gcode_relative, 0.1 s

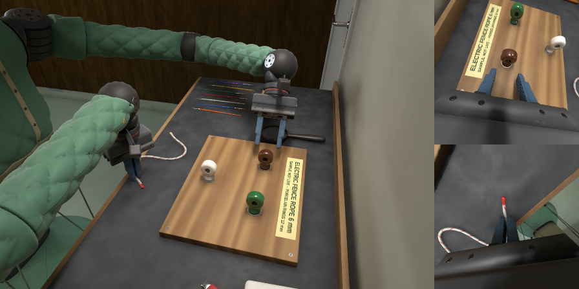R 537 -35 832, 0 0 -100, -56 -83 0, 4. L 848 119 880, 0 -70 -72, -100 0 0, 44. Camera 905 -557 1371, -22 77 -60, 96 27 -2

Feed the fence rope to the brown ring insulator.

T1 G91 G1 X1.4 Y-0.1 Z8.0 A-0.4 B-0.3 C-2.5 S0.0
